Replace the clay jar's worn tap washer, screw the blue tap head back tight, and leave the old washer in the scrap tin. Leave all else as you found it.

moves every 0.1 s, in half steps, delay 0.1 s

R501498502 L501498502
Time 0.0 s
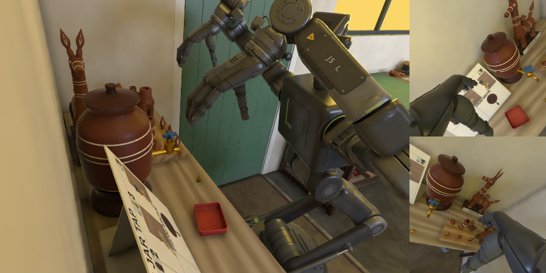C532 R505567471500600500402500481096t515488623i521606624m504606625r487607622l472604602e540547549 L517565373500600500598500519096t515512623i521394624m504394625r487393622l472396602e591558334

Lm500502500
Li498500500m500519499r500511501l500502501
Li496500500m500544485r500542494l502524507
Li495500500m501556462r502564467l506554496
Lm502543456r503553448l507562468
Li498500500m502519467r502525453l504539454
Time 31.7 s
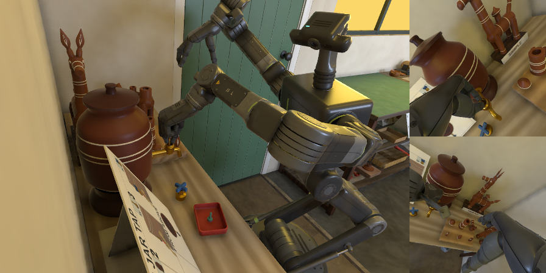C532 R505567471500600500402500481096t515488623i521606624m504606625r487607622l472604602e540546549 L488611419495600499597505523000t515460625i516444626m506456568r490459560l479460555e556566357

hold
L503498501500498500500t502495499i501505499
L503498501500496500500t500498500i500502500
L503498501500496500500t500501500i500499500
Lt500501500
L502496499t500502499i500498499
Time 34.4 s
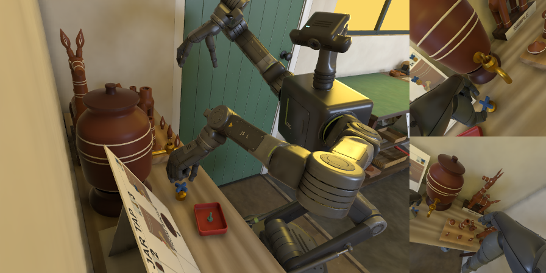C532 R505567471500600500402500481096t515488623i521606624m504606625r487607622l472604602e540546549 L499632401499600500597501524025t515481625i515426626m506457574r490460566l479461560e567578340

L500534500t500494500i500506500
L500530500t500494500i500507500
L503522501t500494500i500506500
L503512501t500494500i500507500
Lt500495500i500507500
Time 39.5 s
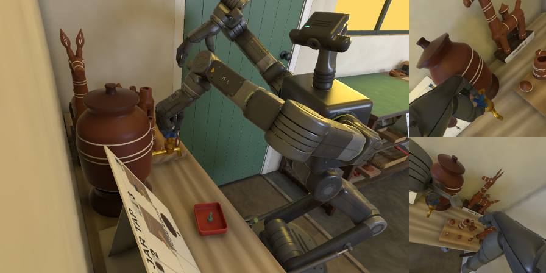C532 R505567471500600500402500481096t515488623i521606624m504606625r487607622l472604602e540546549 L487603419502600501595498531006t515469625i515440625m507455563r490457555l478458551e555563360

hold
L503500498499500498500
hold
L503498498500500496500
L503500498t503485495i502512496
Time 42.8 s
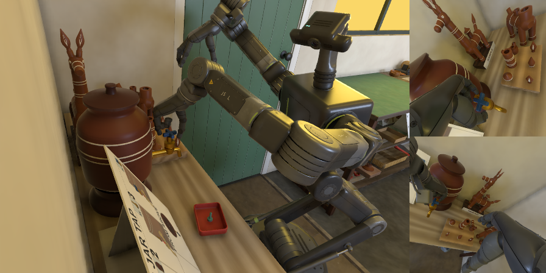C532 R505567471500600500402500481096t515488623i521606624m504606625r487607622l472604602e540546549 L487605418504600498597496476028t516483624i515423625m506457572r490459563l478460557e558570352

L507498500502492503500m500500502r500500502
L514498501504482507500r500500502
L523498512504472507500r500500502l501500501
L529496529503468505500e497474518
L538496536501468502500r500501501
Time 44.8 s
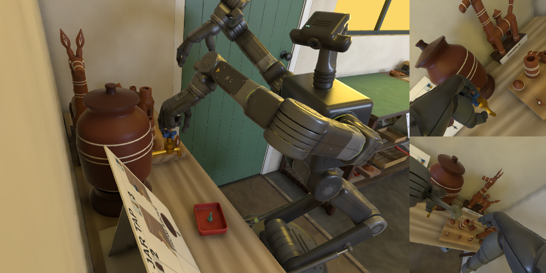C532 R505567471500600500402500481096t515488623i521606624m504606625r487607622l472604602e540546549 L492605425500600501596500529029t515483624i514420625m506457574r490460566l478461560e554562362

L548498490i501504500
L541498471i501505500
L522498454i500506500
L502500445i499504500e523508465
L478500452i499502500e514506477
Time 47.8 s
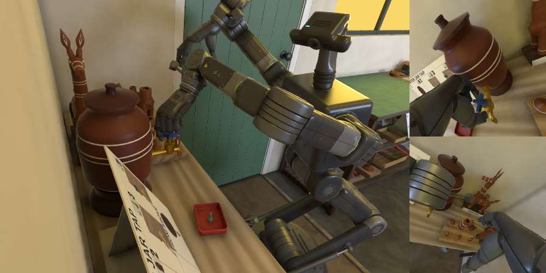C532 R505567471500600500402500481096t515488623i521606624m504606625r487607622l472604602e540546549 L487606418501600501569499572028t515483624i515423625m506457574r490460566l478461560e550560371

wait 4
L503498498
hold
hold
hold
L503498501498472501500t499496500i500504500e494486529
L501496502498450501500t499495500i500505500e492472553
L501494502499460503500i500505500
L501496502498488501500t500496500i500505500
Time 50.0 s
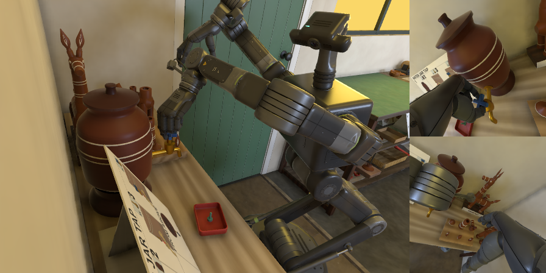C532 R505567471500600500402500481096t515488623i521606624m504606625r487607622l472604602e540546549 L487605419500600499567500574009t516471625i515438626m506457574r490460566l478461560e551557372

L502498499501544502500t502472490i505526488r500500497
L502498499501546502500t501480493i503517493m500500497l501500497
L502496499500546500500m500500497r500500497l500500497
L502496499500546500500t501478492i504520492m500500497r500500497
L502498499500546500500t500474490i505524489m500500497r500500497l500500498
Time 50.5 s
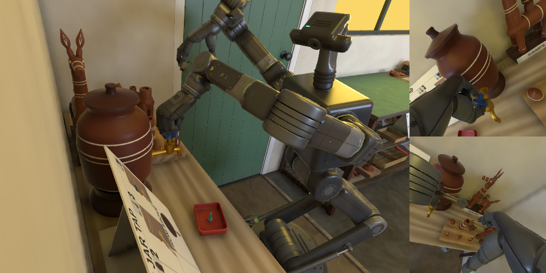C532 R505567471500600500402500481096t515488623i521606624m504606625r487607622l472604602e540546549 L487605418500600499589500545006t518469624i516440625m506456570r490460562l479460556e554560363

L502498499501546502500t499471488i505527487m500500497r500500497l501499498
L501498502501542502500t499468486i506530485m500500497l501499498
L502496499500536500500t499465484i507533482m500500497r500499497l500499498
L502496499500534500500m500500497l500500498
L500496500500532500500t497466484m500500497l500500498
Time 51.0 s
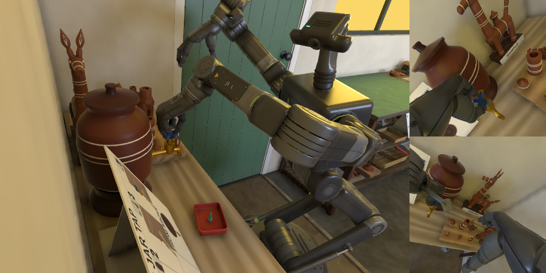C532 R505567471500600500402500481096t515488623i521606624m504606625r487607622l472604602e540546549 L487605418500600499599500513004t521467624i516440625m506456566r490459558l479459553e557564356

L500496500501530502500t495466483i507534481m500499498r500499498l500499498
L500496500502528499500t495465483i507535481m500499498
L502498499502524499500
L500496500500522500500t492465483i507536480r499498499
L503496501501518502500
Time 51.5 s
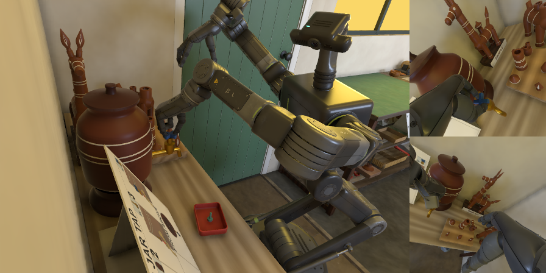C532 R505567471500600500402500481096t515488623i521606624m504606625r487607622l472604602e540546549 L487605418500600500600500491004t524467624i516441625m506455563r490458556l478458551e559568352

L501496502501516502500
hold
Lt487465483i507536480
hold
hold
L502498503500490500500t493482494i504520492
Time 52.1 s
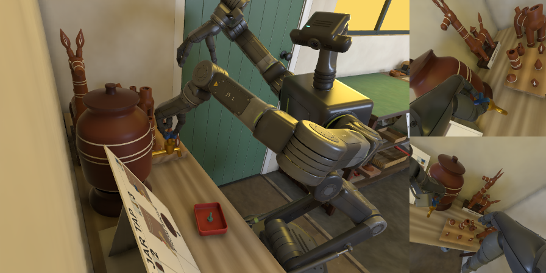C532 R505567471500600500402500481096t515488623i521606624m504606625r487607622l472604602e540546549 L487605418499600500599501484003t525466624i516440625m506455563r490457556l478458551e559569351

L501498506500478500500t500501500i500501500e497482514
L501498506502470499500i500499500
L502498508502470499500t500501500i499499500
L503498505500472500500t501500499i500498499
L502498503500476500500t502501499i500497499
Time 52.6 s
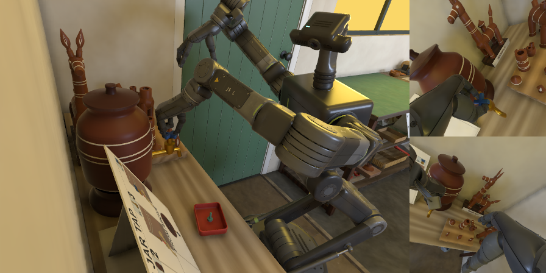C532 R505567471500600500402500481096t515488623i521606624m504606625r487607622l472604602e540546549 L487605418499600500600501503008t524470624i515439626m506455563r490457556l478458551e558565355

L502496503500480500500t498507500i500491500m500501504r500502504l500501503
L502494503500482500500t495512500i500485500
L503492501500486500500t492512500i500489501m500501508r500502507l501502506
L502488499499488498500t493507500i500495500m500501507l500501504
L502480499500490500500t496501500m500500506r500500503l500500503
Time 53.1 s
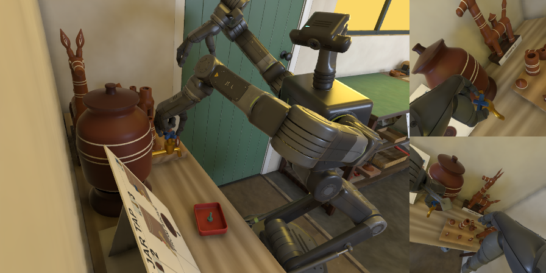C532 R505567471500600500402500481096t515488623i521606624m504606625r487607622l472604602e540546549 L487605419499600500598501518027t518482624i515424625m506457569r490459561l478460555e557563357

L504470500t499498500i500501500m500500504r500500502l500500502
L511456503500496500500r500500502
L520446509r500500502
L544444523r500500502l501500501e512464512
L567448534e518458510
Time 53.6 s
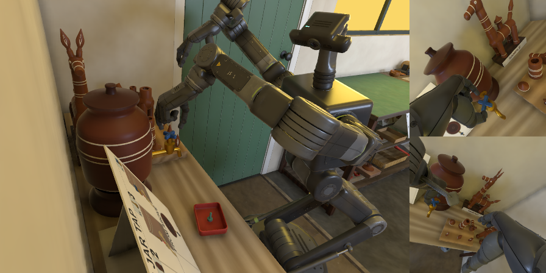C532 R505567471500600500402500481096t515488623i521606624m504606625r487607622l472604602e540546549 L489596420500600500598500522025t516481624i515425625m506457574r490459565l478460558e558558360

L583454541
L584462543l500501501
L575468539
L564472534
L552478525
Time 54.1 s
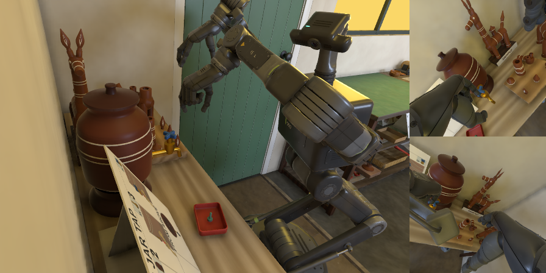C532 R505567471500600500402500481096t515488623i521606624m504606625r487607622l472604602e540546549 L507586429499600500598501522025t516481624i515425625m506457574r490459566l478461559e561550362

L539482519
L524490509
hold
L503498501
hold
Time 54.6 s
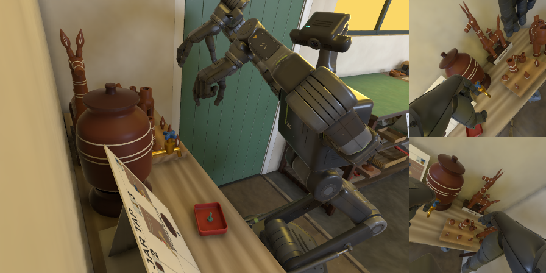C532 R505567471500600500402500481096t515488623i521606624m504606625r487607622l472604602e540546549 L514584433500600500598500522025t516481624i515425625m506457574r490459566l478461560e562548363

hold
hold
hold
hold
hold
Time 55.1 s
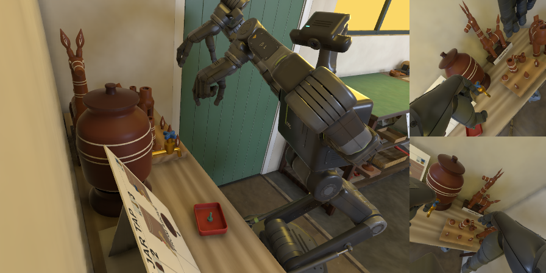C532 R505567471500600500402500481096t515488623i521606624m504606625r487607622l472604602e540546549 L514584433500600500598500522025t516481624i515425625m506457574r490459566l478461560e562548363

hold
hold
hold
hold
hold
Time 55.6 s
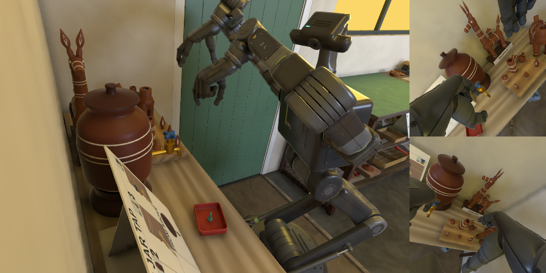C532 R505567471500600500402500481096t515488623i521606624m504606625r487607622l472604602e540546549 L514584433500600500598500522025t516481624i515425625m506457574r490459566l478461560e562548363

done
